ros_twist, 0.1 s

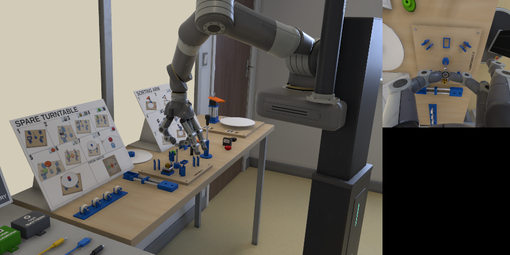R 479 163 910, 0 1 -100, -98 -21 0, 14, tips 0 -21 158, 30 100 174, 0 16 160, -30 100 174. Base. Camera -430 1189 1356, 61 -75 -27, -77 -64 3

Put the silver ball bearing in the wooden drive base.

twist: {linear: {x: 0.000, y: 0.001, z: -0.016}, angular: {x: 0.00, y: 0.00, z: 0.00}}
gripper: {position: 0.000}
thumb: {thumb_x: 0.000, thumb_y: 0.000, thumb_z: 0.000}
index: {index_x: 0.000, index_y: 0.000, index_z: 0.000}
middle: {middle_x: 0.000, middle_y: 0.000, middle_z: 0.000}
ring: {ring_x: 0.000, ring_y: 0.000, ring_z: 0.000}
cmd_vel: {linear: {x: 0.000, y: 0.000}, angular: {z: 0.00}}
